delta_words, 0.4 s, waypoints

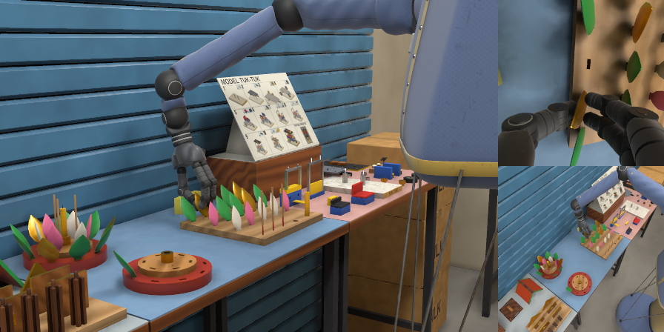R -146 463 1875, 28 94 -20, 77 -34 -54, 7, tips 0 -15 177, 15 14 178, -15 14 178. Base. Camera 503, 0 19 98, 100 1 0

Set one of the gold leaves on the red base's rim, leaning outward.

R right 2 down 4 near 1 tipright 1 close 7t500508497i500494497m500494498 B500500500
